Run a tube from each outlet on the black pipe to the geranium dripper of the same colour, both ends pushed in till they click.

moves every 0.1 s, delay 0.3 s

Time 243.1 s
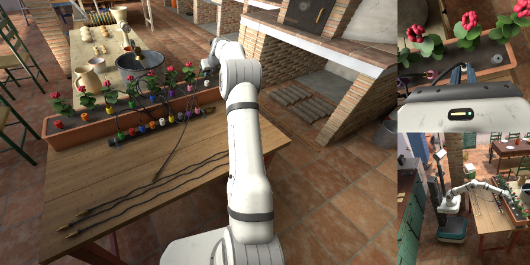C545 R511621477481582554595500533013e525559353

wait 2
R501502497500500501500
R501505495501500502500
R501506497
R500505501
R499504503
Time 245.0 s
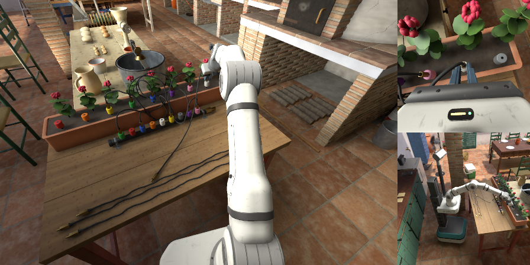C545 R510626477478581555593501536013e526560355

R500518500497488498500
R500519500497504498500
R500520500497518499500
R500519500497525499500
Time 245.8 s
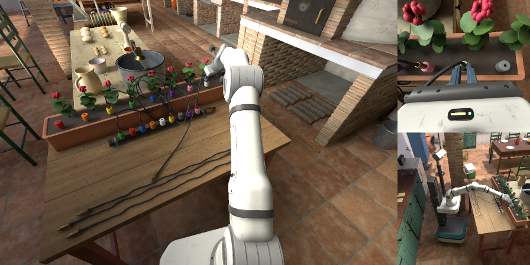C545 R511627478471581552587500549013e528563357

R501505500498501500500
R501501500
R501498499499500500500
R501497499
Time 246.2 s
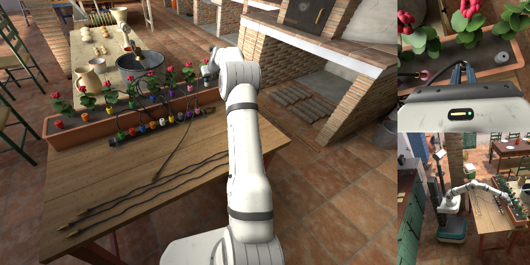C545 R510628478480581556595501533012e525560355

hold
hold
hold
hold
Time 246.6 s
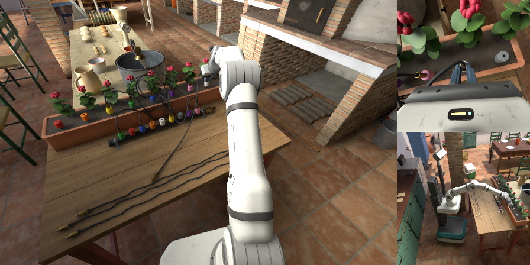C545 R511628477480581555595501532012e525560354

R501497500501500500515
hold
hold
hold
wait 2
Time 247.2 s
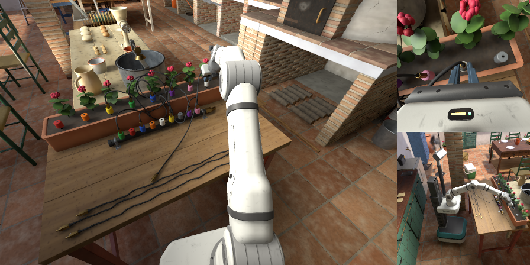C545 R511627477480581556595501532022e525560354

R501496496
R503488491
R506477481499500500500
R510469470498500500500
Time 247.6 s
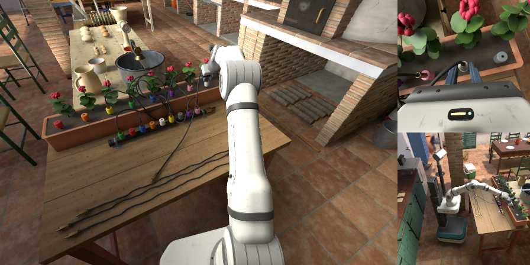C545 R511627477480581555595501532027e525559354

R512467459494502501515
R509470448489504501500
R500479440483506501500
R487489436479508501500
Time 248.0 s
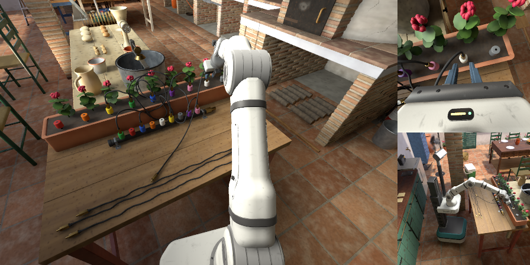C545 R514617467480582554595502532027e527551347

R477497436478508501500
R470502437477508502500
R467504438477508502500
R465506439477508502500
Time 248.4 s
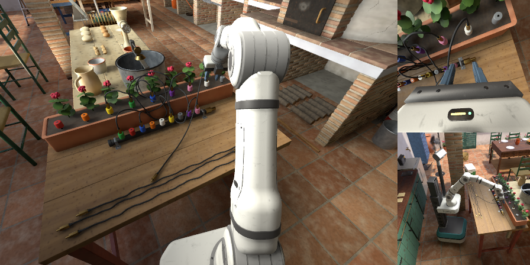C545 R512609442483592534597510521042e526537333

R464507439477508501500
R463508440477509501500
R463508440476509502500
R463508440476508502500
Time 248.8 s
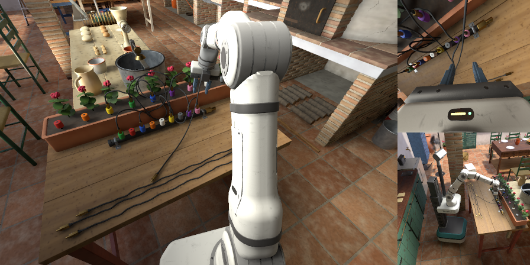C545 R499611416483598506598516505042e522532324

R463508440477508502500
R463508440477508502500
R463508440477508502500
R463510441477508502500
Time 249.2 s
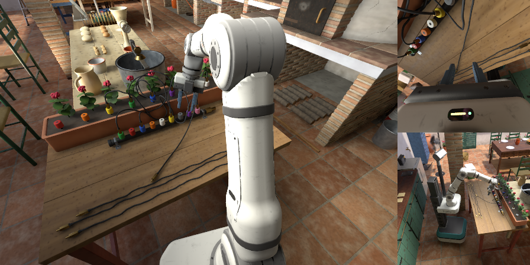C545 R484614391481595476598517488042e517530320

R464514442477509502500
R465520444477509502500
R469530452478508502500
R476541462479507502500
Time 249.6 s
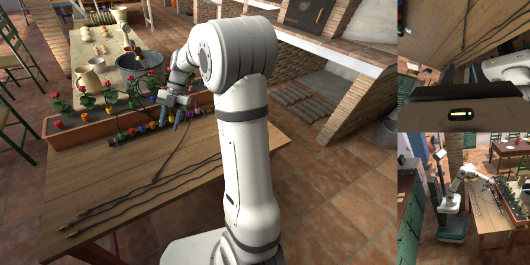C545 R469618366474583450595512471042e513529317

R485550476482507501500
R493552490487505501500
R498545498493503501500
R500532500
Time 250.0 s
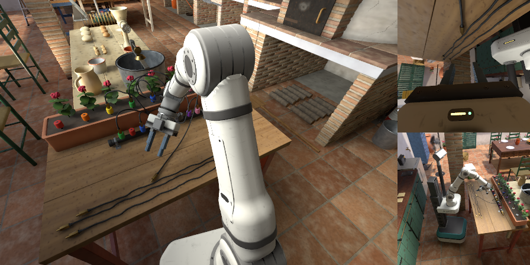C545 R458632347466564431591503458042e507533322

R500518499
R500508500
R500502500
hold
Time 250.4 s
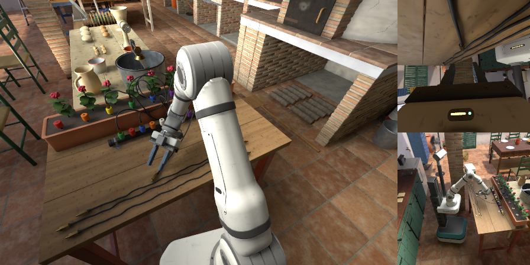C545 R457648346463557427589500454042e502543334

hold
hold
R498509498500500500478
R496518495
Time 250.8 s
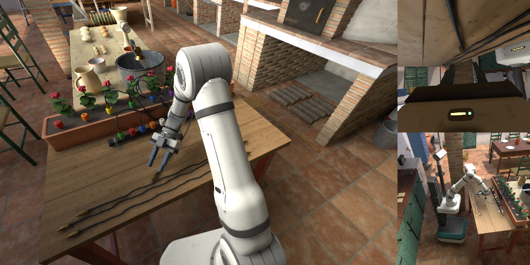C545 R457650346463557427589500454042e502544335

R495524495
R497524496
R498518498
R499511499500501500479
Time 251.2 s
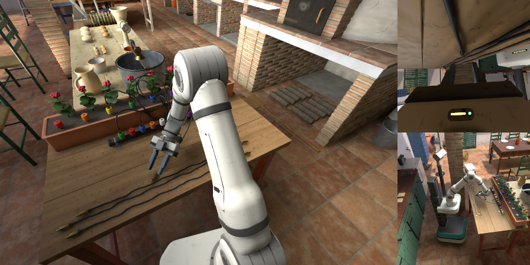C545 R456654345463557427589500454035e500546336

hold
hold
hold
R501501500
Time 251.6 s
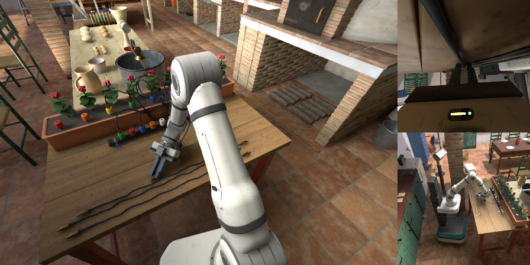C545 R455661344462557427589500454014e498550340

R501492499
R500480499502499499500
R500465500509497498500
R500457501516496496500
R500456507521495495500
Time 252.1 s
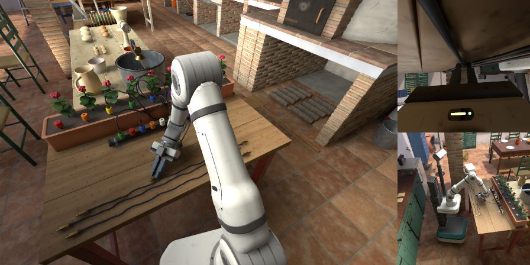C545 R455660344462557427589500454013e499549339

R500460516523494494500
R499468527524493494500
R499475536525493494500
R499481541525494494500
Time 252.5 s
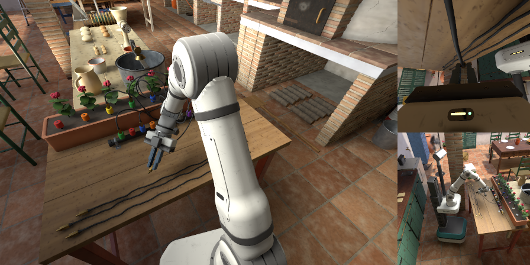C545 R455644345469573439591505459013e503535323

R499485543525494494500
R499489544525494494500
R500492545526494494500
R500494545526494494500
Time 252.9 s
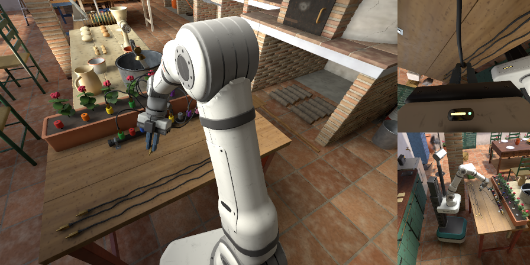C545 R455633359481592466595509471013e505528312

R499496546525494494500
R499499547525494494500
R500503547526494494500
R500507545526494494500
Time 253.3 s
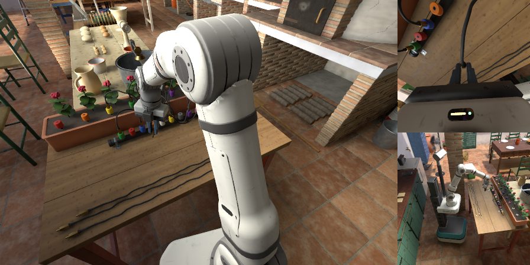C545 R455629378490600501598510483013e505527309

R500512544525494494500
R499519543521495495500
R499523540516496496500
R500522531509497498500
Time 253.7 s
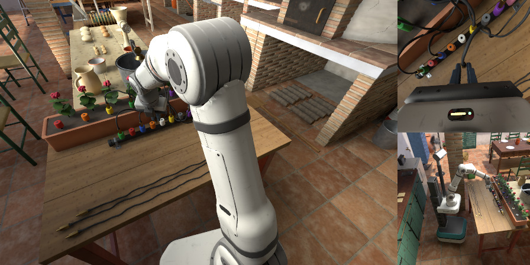C545 R454629398497593536600505495013e502529310

R501518520
R502510509501500500500
R501504502
hold
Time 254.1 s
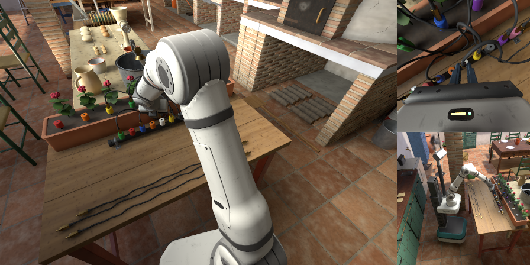C545 R454637414499582557600500502013e497534318

hold
hold
R500500500
hold
